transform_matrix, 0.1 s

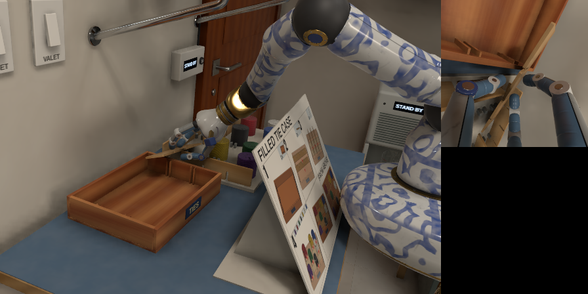R 654 -11 899, 69 13 -71, 72 -16 67, 32, tips 0 -24 147, 21 12 147, -21 12 147. Base. Camera 213 905 1337, 31 -87 -39, -92 -37 10
matrix: 0.024 0.721 0.692 0.654 0.978 -0.161 0.135 -0.011 0.209 0.674 -0.709 0.899; gripper: 0.032; thumb: 0.000 -0.024 0.147; index: 0.021 0.012 0.147; middle: -0.021 0.012 0.147
base: 0.000 0.000 0.000

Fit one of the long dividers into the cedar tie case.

matrix: 0.023 0.720 0.693 0.663 0.978 -0.162 0.135 -0.010 0.209 0.675 -0.708 0.895; thumb: 0.000 -0.023 0.146; index: 0.020 0.012 0.146
